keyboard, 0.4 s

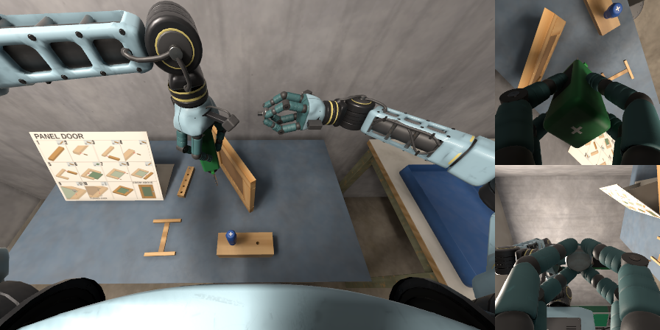R 53 293 363, -100 -1 -1, -1 100 0, 2, tips 19 -7 130, 19 11 130, -19 12 130, -19 -8 130. L -96 318 267, 0 100 -1, -51 -1 -86, 18, tips 20 16 129, 19 -18 130, -19 -18 130, -19 18 130. Base. Head 0 55. Camera 720, 0 82 57, 100 0 0

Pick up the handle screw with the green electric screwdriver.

R> x2 L> a59 f42 w62 q24 x15 index 1 0 -1 middle 1 0 0 ring 1 0 0
